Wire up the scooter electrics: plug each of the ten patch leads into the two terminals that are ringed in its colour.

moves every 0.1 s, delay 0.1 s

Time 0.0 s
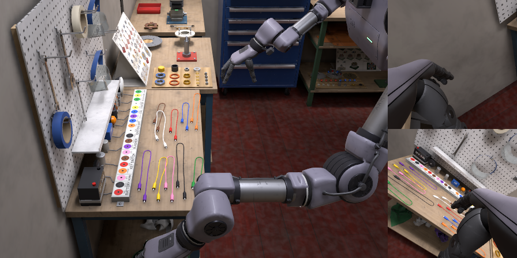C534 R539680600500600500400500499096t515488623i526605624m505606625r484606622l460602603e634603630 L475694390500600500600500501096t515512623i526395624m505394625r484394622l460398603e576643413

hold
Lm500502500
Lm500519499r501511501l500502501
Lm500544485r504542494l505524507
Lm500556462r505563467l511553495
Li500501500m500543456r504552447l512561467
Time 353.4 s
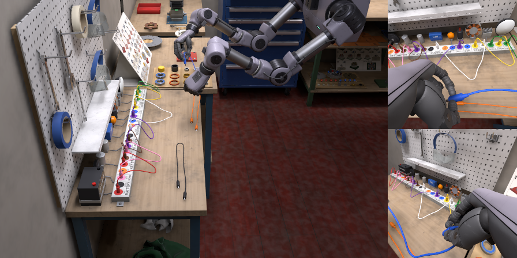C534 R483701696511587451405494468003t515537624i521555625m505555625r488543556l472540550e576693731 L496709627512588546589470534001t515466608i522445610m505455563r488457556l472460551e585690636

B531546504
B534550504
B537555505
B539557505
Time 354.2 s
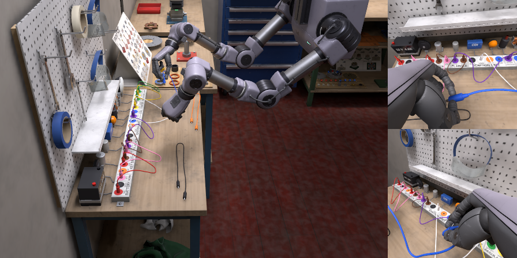C534 R460701644512587452406494466003t515537624i521555625m505555625r488543556l472540550e552693683 L474709575511588546588470536001t515466608i522445610m505455563r488457556l472460551e564690588

B537555505
L500500500 B534550505
B530543504
B526537503
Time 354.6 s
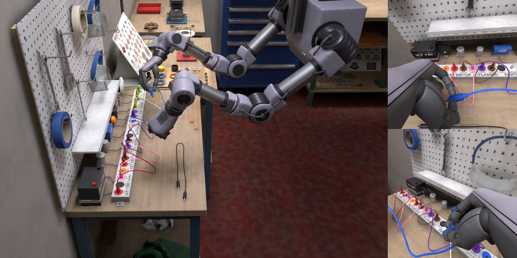C534 R449701617513587452407494465003t515537624i521555625m505555625r488543556l472540550e540693657 L464709549511588546588470537001t515466608i522445610m505455563r488457556l472460551e553690562

B521531502
B515523502
B510514501
B504506501
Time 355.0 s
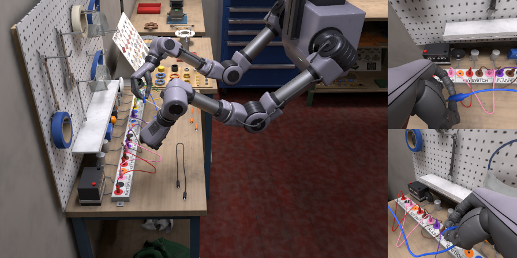C534 R443701603513587452407494464003t515537624i521555625m505555625r488543556l472540550e534693642 L459709535510588546588470538001t515466608i522445610m505455563r488457556l472460551e547690547

hold
hold
hold
hold
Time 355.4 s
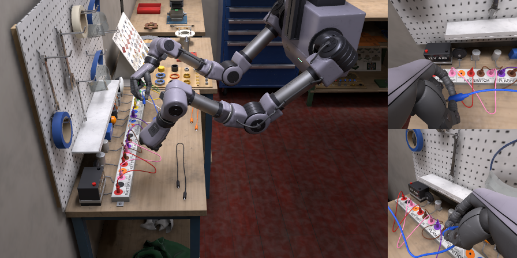C534 R443701603513587452407494464003t515537624i521555625m505555625r488543556l472540550e533693640 L459709534510588546587470538001t515466608i522445610m505455563r488457556l472460551e547690545

hold
hold
R496505510504506499500 L495503514504500499500
R491510520508512499500 L489507528509500499500
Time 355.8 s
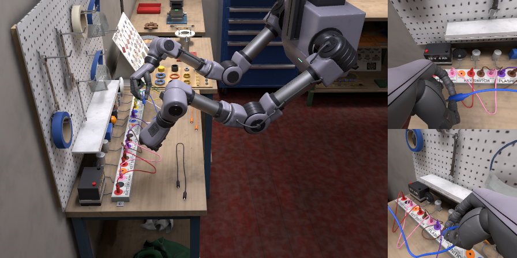C534 R443701603513587452407494464003t515537624i521555625m505555625r488543556l472540550e533693640 L459709534510588547587470538001t515466608i522445610m505455563r488457556l472460551e547690545

R487514530511517499500 L484511543514500499500
R485516536513521499500 L482513550516500498500
R483518540515523499500 L482515554518499498500
R483520542516524499500 L482517556518499498500
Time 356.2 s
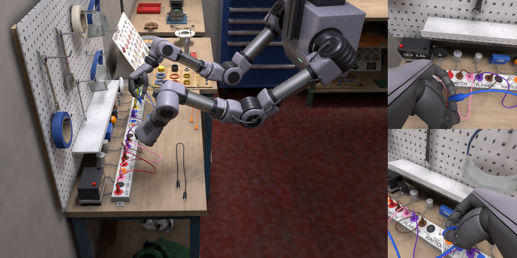C534 R437707616504593465401500489003t515537624i521555625m505555625r488543556l472540550e534694640 L453713553513576563586460531001t515466608i522445610m505455563r488457556l472460551e544688551

R484520542516523500500 L484517552516499498500
R484521542517523500500 L486515547515499497500
R485521537516521501500 L490511534511499498500
R487522531514518501500 L493507523507499499500
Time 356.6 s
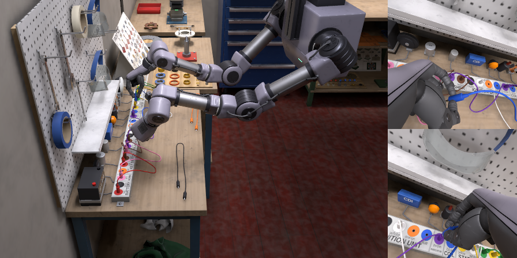C534 R429717636496599489403499525003t515537624i521555625m505555625r488543556l472540550e532693641 L446719576515558580584450521001t515466608i522445610m505455563r488457556l472460551e541683557

R491524522509512501500 L497504510504499500500
R494526514506508501500 L500502504
R497525506
R499524502
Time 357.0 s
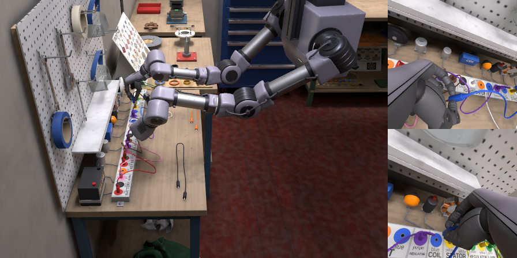C534 R427725643495600499407495536003t515537624i521555625m505555625r488543556l472540550e532693642 L446720579515556582584449520001t515466608i522445610m505455563r488457556l472460551e540682558

R499517501
R499511500
R499505500
hold
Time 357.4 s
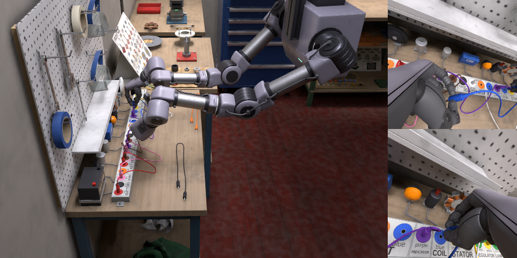C534 R426732643494600499407495537003t515537624i521555625m505555625r488543556l472540550e532693642 L446720579514556582584449520001t515466608i522445610m505455563r488457556l472460551e541683558

hold
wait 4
R500499501
hold
hold
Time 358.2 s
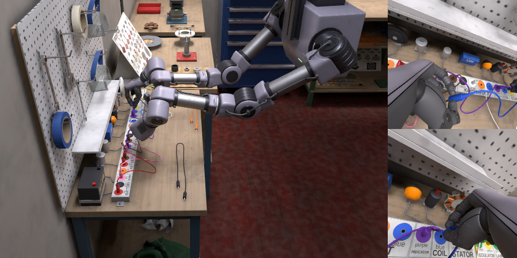C534 R426732643494600499407495537003t515537624i521555625m505555625r488543556l472540550e532693643 L446720579514556582584449520001t515466608i522445610m505455563r488457556l472460551e541683558

hold
R501503499501500501500t503524490i499487495m500489494
R501506498502500501500t504534483i498482492m500484491
R501509498t505535482i498481491m500483490
R500510499
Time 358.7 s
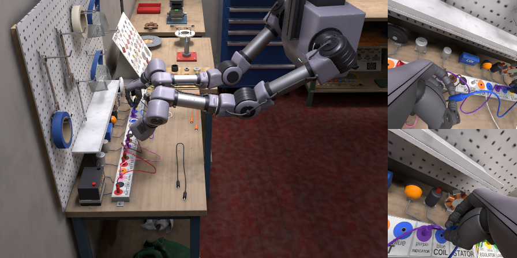C534 R427733643494600501407494536002t515538624i521555626m505555625r488543556l472540550e533694642 L446720579514556582584449520001t515466608i522445610m505455563r488457556l472460551e541683558

R502510500
R504511500
R506512499
R507515499
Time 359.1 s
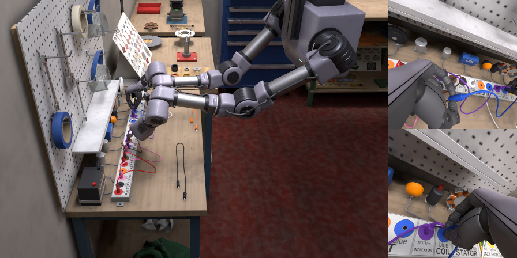C534 R426736643493600501407493536002t515538624i521555626m505555625r488543556l472540550e534695642 L445720579514556582584449520001t515466608i522445610m505455563r488457556l472460551e541683558

R507515499
R508517499
R509517499 L502501500
R509517499
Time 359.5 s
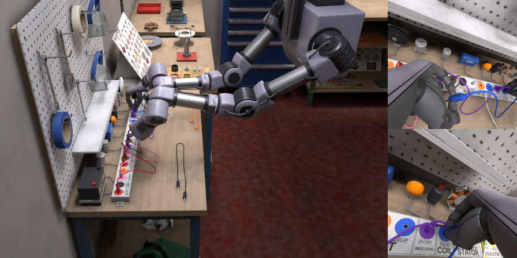C534 R427737643491600501407491536002t515539624i521555626m505555625r488543556l472540550e535696642 L445720579514556582584449520001t515466608i522445610m505455563r488457556l472460551e541683558

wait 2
R506513499
R504508499
R502504500t503524489i499487494m500488493r500499502l500499502
R501500500t501505498i500499498m500500498r500499505l501498505
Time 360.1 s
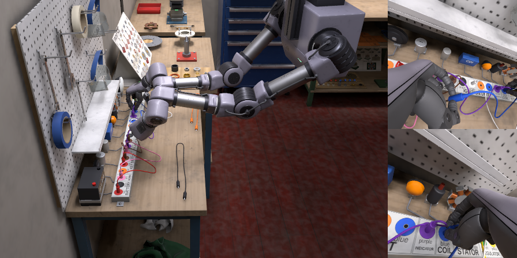C534 R427737643492600501407492536002t515539623i521556626m505555625r488543556l472540550e535695642 L445720579514556582584449520001t515466608i522445610m505455563r488457556l472460551e541683558

R500499500t500491501i501508500m500509500r500500507l500499506
R500498500t500489501i501509500m500510500r500500507l500500506
R499491500t500487501i501509500m500510501r500499505l500499505
R500485500t500493500i500504500m500504500r500498504
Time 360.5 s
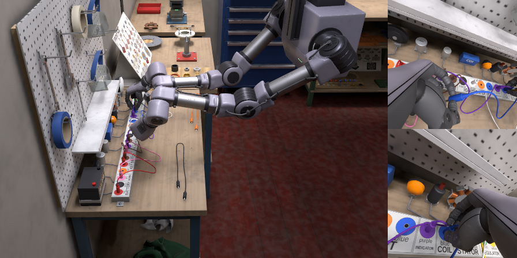C534 R427736643493600501407494536014t515533624i522562625m505562625r488542562l473539556e534695642 L446720579514556582584449520001t515466608i522445610m505455563r488457556l472460551e541683558

R500479498499499500500t500498500
R502475494498497500500t500501500i500499500m500499500
R504474485494491500500m500499500
R506476476490486500500
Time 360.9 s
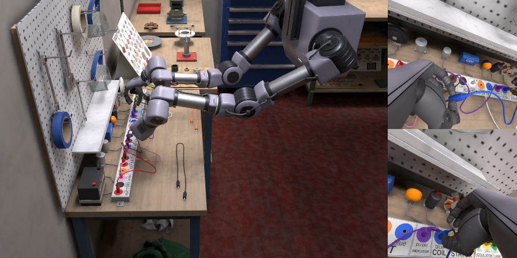C534 R427729642493600499406494535024t515527624i522566625m505566625r489540566l473538560e533694642 L446720579514556582584449520001t515466608i522445610m505455563r488457556l472460551e541683558

R508480468485480500500
R510481462482477500500
R510482459481475501500
R510484459481475501500
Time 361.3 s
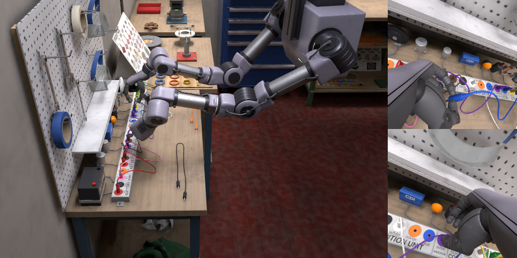C534 R430719629495598479401498511023t515528624i522566625m505566625r489540566l473538560e535695642 L446720579514556582584449520001t515466608i522445610m505455563r488457556l472460551e541683558

R509484459481474500500
R509484458481474500500
R508485458481475500500
R509487457480475500500
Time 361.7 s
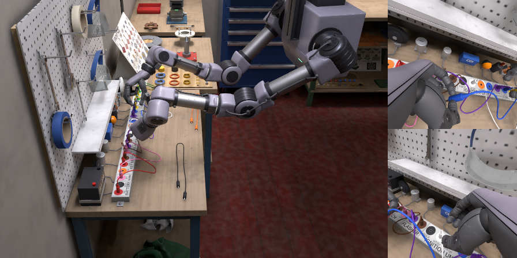C534 R434713611506589455403495476023t515528624i522566625m505566625r489540566l473538560e532694644 L446720579514556582584449520001t515466608i522445610m505455563r488457556l472460551e541683558

R508489460481476500500
R506490464483478500500
R504493473487483500500
R503495482491489500500
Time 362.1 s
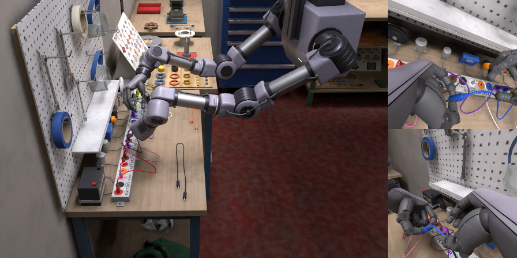C534 R438707593524576439417484447023t515528624i522566625m505566625r489540566l473538560e526687645 L446720579514556582584449520001t515466608i522445610m505455563r488457556l472460551e541683558

R502498492
hold
R500500499500500500500
hold
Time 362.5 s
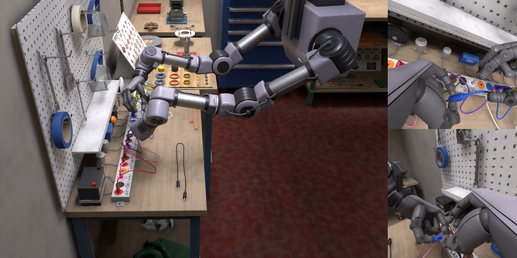C534 R440706588530571436422480441023t515528624i522566625m505566625r489540566l473538560e523683645 L446720579514556582584449520001t515466608i522445610m505455563r488457556l472460551e541683558

R499500500
hold
hold
R506506496499502503500
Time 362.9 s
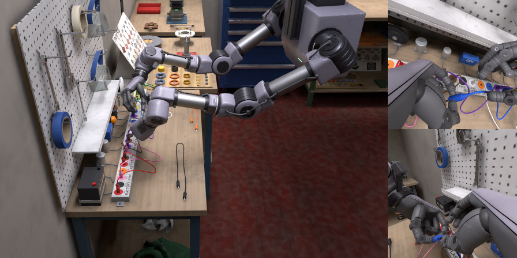C534 R439706588530571436422480440023t515528624i522566625m505566625r489540566l473538560e523683645 L446720579514556582584449520001t515466608i522445610m505455563r488457556l472460551e541683558

R511511491499504505500
R514515488499504505500
R511513488499503504500
R507512490
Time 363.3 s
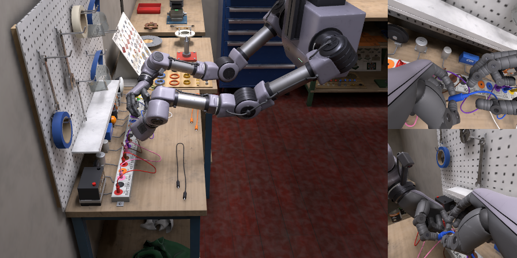C534 R443710585523572435421475444023t515528624i522566625m505566625r489540566l473538560e529690643 L446721579515556582584449520001t515466608i522445610m505455563r488457556l472460551e541683558

R505511491t500501500i500499500m500498500
R503508493t500505500i500495500m500495500
R502506495
Ri500495500m500495500
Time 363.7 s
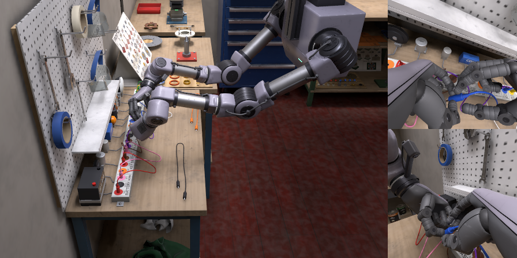C534 R445714581522572434421473445016t515531624i522562625m505562625r489540566l473538560e532692640 L446720579514556582584449520001t515466608i522445610m505455563r488457556l472460551e541683558

Rt500504500i500495500m500495500
Rt500504500i500495500m500495500
Rt500504500i500495500m500495500
Rt500504500i499495500m500497500
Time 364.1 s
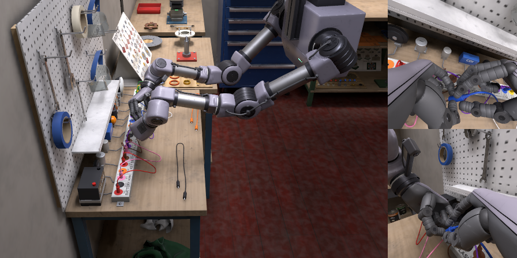C534 R445714581522572434421473445008t515535624i521557625m505558626r489540566l473538560e532692640 L446720579514556582584449520001t515466608i522445610m505455563r488457556l472460551e541683558

Rt500499500i499494500m500500499
Rt500504499i500498499m500497499 Lt503493497i500507496
Rt501511496i500495497m500494497r500500498l500500498
Rt501516495i500494497m500492497r500500497
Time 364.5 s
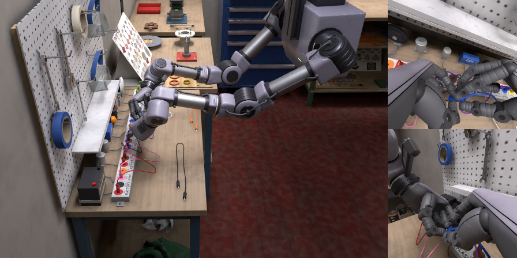C534 R445714581522572434421473445006t515535625i521554626m505557626r489540566l473538560e532692640 L446720579514556582584449520000t515466608i522445610m505455563r488457556l472460551e541683558

Ri499493497m500492496l500500497
Rr500500497
Rr500500497l500500498
Rm500492497l500500498 Lt501496499i500504498
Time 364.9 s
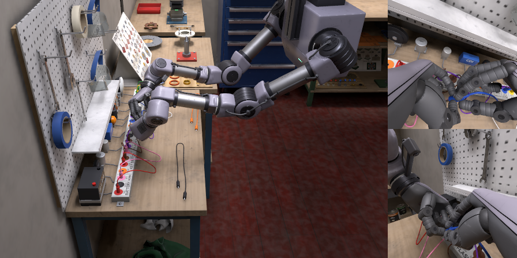C534 R445714581522572434421473445003t515537624i521554625m505556625r489540563l473538557e532692640 L446720579514556582584449520000t516466608i522445610m505455563r488457556l472460551e541683558

Rr500500497l500500498 L500501499t500499500i500501500
Lt500501500i500499500
Rr500501497l500501498 L501501499
L501501497t500501499i500499499
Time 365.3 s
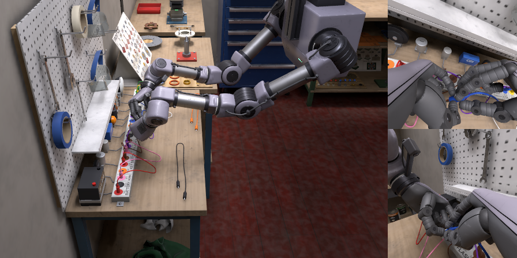C534 R445714581522572434421473445003t515537624i521554625m505556626r489540559l473538554e532692640 L446721578514556582584449520003t515467609i522444610m505455563r488457556l472460551e541683558

L500500491i500499500
Rt501514495r500501498l500501498 L499498486t500504500i500496500
L499496482t500505500i501492500m500501505r500502504l500501503
R498500502502502499500 L500496482m500501506r500501505l500501504
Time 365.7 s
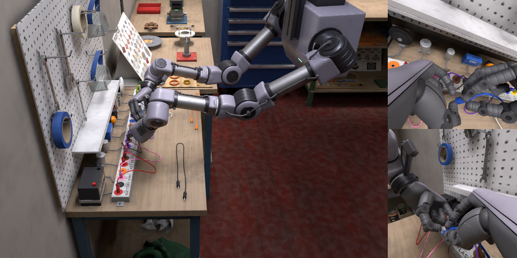C534 R445714581522572434421473445003t515537624i521554625m505556626r488541557l473539552e532693640 L446720574514556582584449520006t515469608i522441610m505455563r488457556l472460551e540683556

R495500510507506498500 L500497485t500501500m500500507r500501505l500501504
R491500518512510496500r500501499l500501499 L500498490i500499500m500500506r500501506l500501505
R487500526517515495500 Lm500500505l500501504
R485500530519518496500t502516494i499493497m500491495r500501500 Lm500500504r500501504l500501504
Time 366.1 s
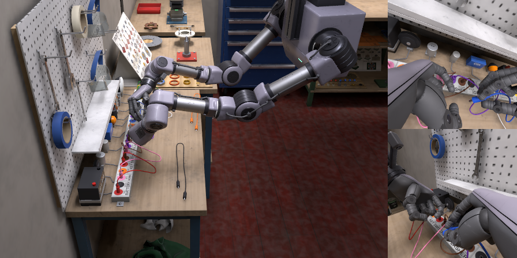C534 R442715588518580443413485453003t515537624i521554625m505557626r488543555l472540551e533692639 L446719569514556582584449520010t515471608i522436610m505456572r489460564l473462557e540682552

R485501533521520496500t502518494i499492497m500490495 L500500500m500500502
R485502535521521497500t502519493i499491497m500489495
R484503536521522498500m500489495
R485504536520522500500i499491496
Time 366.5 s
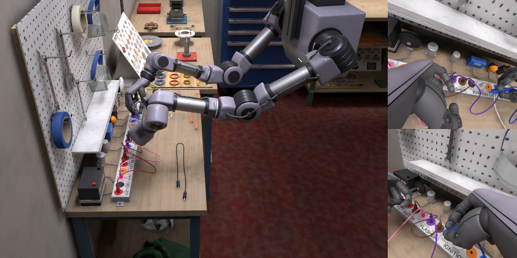C534 R436716601509592461403499474002t515538624i521553625m505557626r488543556l472540551e533691636 L446719569514556582584449520010t515471608i522436610m505456574r489460566l473462559e540682552

R486505536520523501500
R487506534519521502500
R488509531518520503500
R490513526515517504500
